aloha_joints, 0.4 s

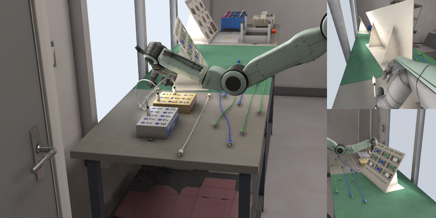R joints 10 52 59 -46 -99 112, 779 -288 39, 39 -28 -88, -57 -82 0, 16, tips 22 32 129, 23 81 131, 8 53 89, -14 49 80. Torso joints 535. Base. Camera 274 1637 673, 23 -91 -35, -97 -23 -4
[0.170, 0.901, 1.028, -0.801, -1.729, 1.963, 0.14, 0.022, 0.032, 0.129, 0.023, 0.081, 0.131, 0.008, 0.053, 0.089, -0.014, 0.049, 0.080, 0.535, 0.000, 0.000, 0.000]

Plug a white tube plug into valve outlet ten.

[0.207, 1.034, 0.678, -0.797, -1.623, 2.171, 0.15, 0.022, 0.031, 0.129, 0.023, 0.082, 0.131, 0.008, 0.053, 0.089, -0.014, 0.048, 0.079, 0.535, 0.000, 0.000, 0.000]
